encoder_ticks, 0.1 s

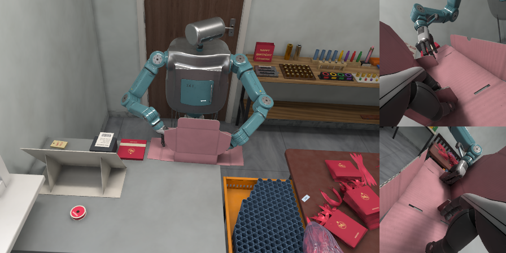R joints 38 34 -30 108 63 -73 -31, 494 -137 810, 9 6 -99, 37 93 9, 65, tips 15 7 124, 21 87 125, 4 86 126. L joints 75 30 -75 69 109 -69 -58, 524 106 797, -20 -6 -98, -3 100 -6, 0, tips 20 -31 124, 20 -44 123, 4 -44 123. Torso joints 234. Base. Camera 1774 -56 2041, -77 1 -64, -2 100 5
2485,2435,1701,3273,2768,1219,1696,65,15,7,124,21,87,125,4,86,126,2904,2392,1197,2834,3291,1266,1391,0,20,-31,124,20,-44,123,4,-44,123,234,0,0,2048

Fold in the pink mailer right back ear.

2502,2396,1669,3265,2723,1240,1685,65,15,7,124,21,87,125,4,88,125,2892,2383,1195,2812,3292,1268,1373,0,17,-44,120,20,-37,120,4,-42,122,233,0,0,2048
